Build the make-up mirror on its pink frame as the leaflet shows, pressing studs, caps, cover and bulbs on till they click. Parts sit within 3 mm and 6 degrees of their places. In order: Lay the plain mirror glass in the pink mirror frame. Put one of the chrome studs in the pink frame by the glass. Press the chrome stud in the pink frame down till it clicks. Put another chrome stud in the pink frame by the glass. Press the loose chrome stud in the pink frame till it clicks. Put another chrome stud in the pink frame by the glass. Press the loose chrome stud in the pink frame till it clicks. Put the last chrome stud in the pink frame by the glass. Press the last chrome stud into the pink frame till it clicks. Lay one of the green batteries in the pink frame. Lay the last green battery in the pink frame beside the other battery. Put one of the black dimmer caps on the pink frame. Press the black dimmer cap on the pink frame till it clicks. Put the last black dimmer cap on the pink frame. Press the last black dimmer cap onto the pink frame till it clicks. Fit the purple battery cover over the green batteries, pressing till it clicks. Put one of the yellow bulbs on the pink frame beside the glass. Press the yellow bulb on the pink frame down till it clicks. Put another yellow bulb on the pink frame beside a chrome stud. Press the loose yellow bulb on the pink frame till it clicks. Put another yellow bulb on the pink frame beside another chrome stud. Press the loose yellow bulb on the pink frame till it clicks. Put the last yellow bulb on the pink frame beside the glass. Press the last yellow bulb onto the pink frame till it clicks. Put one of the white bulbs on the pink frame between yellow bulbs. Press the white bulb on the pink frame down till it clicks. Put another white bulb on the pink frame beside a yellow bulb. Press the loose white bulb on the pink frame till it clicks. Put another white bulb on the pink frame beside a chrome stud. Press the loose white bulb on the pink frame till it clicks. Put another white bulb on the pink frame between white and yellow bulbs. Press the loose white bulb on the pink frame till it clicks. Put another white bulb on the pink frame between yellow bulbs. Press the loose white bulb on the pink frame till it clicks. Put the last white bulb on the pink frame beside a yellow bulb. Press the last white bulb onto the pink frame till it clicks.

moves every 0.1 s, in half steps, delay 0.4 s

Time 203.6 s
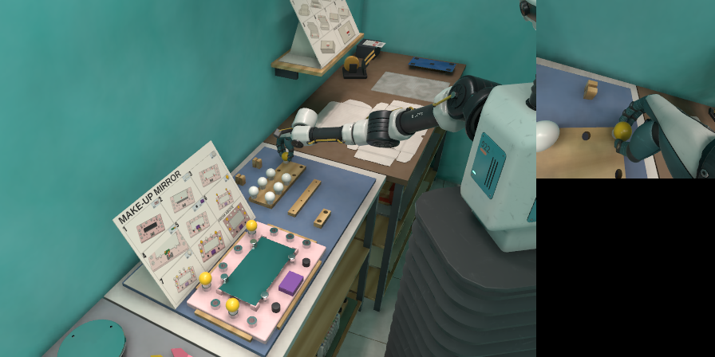C537 R511740609500600500450500587029t515525624i524568625m506569625r490540562l479540556e581669534

R501484496
R501462492
R497446471500494498500r499501499l500501499
R488444439501484496500
R483450412499478496500
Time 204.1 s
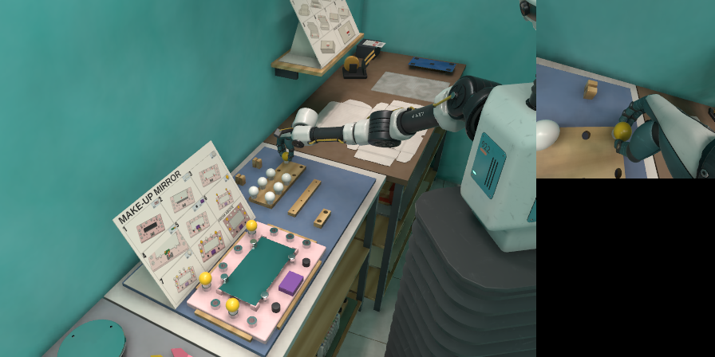C537 R512740609500600500450500587028t515525624i524568625m506568625r491540559l479540553e582669534

R480452397497474493500r500501499l500501499
R481456389497474493500
R482462385497474495500
R488472384497474495500
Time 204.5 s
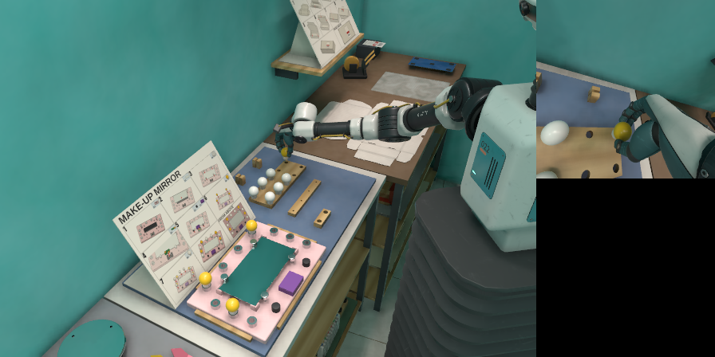C537 R510731603502600500446501584028t515525624i524568625m506568625r490541557l479541552e591668539

R492482383497474495500
R495490381496474497500
R499498380498474500500
R501502380498474500500
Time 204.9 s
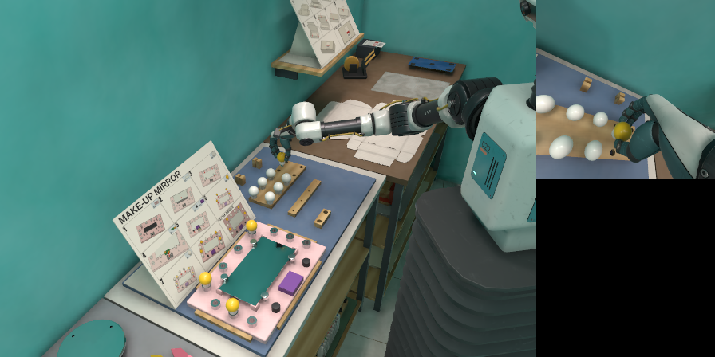C537 R507723582505600500432504573028t515525624i524568625m506568625r490542556l478542551e600666543

R505508381498474500500
R507510383498474502500
R510514384498474502500
R514516385499474504500
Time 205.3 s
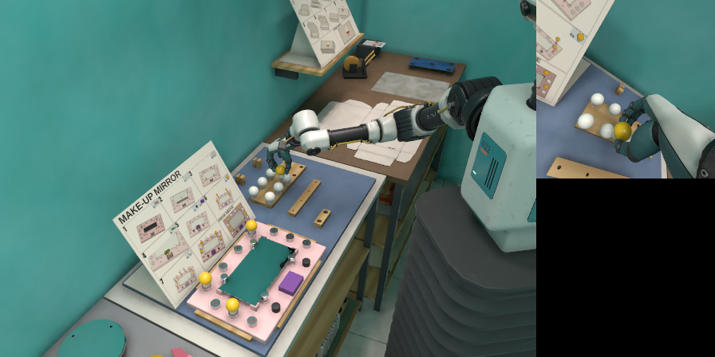C537 R505721557507600500420506559028t515525624i524568625m506568625r490542556l478542551e603671540

R515518383499474506500
R516518389497474506500
R514516401497476506500
R513516417499478506500
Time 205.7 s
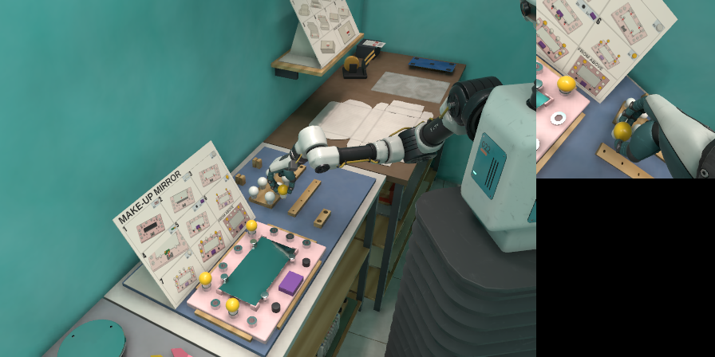C537 R507723533506600501410506543028t515525624i524568625m506568625r490542556l478542551e606683529

R509512439499484504500
R507508461500490502500
R503504482500494502500
R501504494
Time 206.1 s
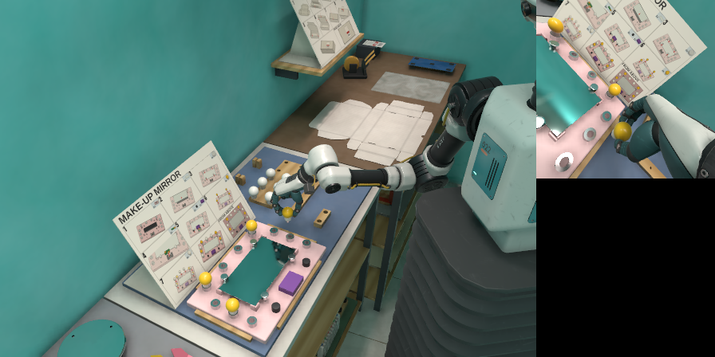C537 R510727511502600500403502526028t515525624i524568625m506568625r490542556l478542551e611694510

hold
hold
hold
hold
